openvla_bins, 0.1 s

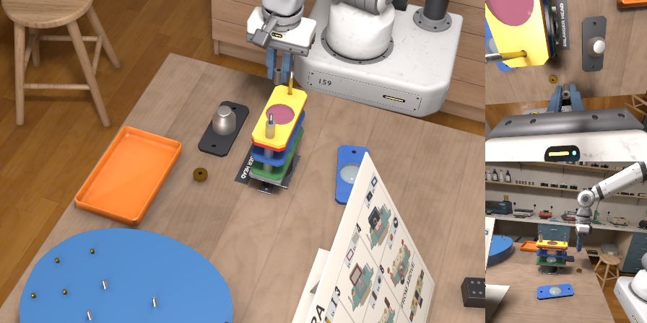R 65 -161 1314, -1 65 76, -94 -27 22, 15. Camera 1011, 2 -64 -76

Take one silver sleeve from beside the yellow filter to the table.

127 137 142 128 128 128 1
